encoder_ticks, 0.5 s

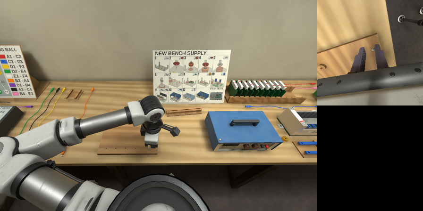R joints -76 90 93 144 93 88 27, 527 21 69, 0 0 -100, -100 9 0, 22. Torso joints 677. Base. Head 0 48. Camera 249 0 616, 67 0 -74, 0 -100 0
1179,3073,3108,3690,3103,3050,2357,22,677,0,0,2048,2047,2595

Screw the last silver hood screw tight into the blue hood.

1131,3063,3143,3683,3136,3038,2271,22,677,0,0,2048,2047,2595
